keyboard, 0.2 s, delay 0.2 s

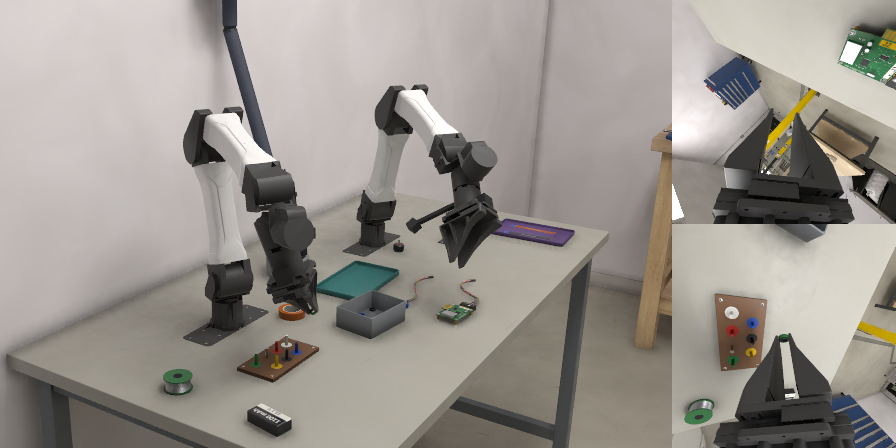R -31 617 1400, 35 94 -4, 92 -35 -14, 13. L 254 580 1562, 3 62 -79, 70 55 46, 28. Camera 720, 1 31 95, 100 -2 0

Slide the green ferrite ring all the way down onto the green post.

R> a22 f2 s6 k6 e1 j5 x4 L> d5 f2 w38 i7 q1 l3
